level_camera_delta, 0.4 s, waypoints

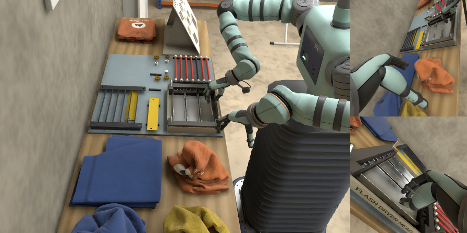R 187 864 1106, -17 99 1, -99 -17 1, 8, tips 12 28 104, 20 48 106, 5 48 105. L 200 666 691, 0 100 0, 77 0 -64, 81, tips 13 10 103, 18 -89 104, 3 -90 105. Base. Camera 927, 3 66 75, 100 -5 0

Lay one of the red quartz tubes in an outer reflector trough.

R432487639500499471506t500499501i500504500m500504500 L500500501500500500500 B500500500
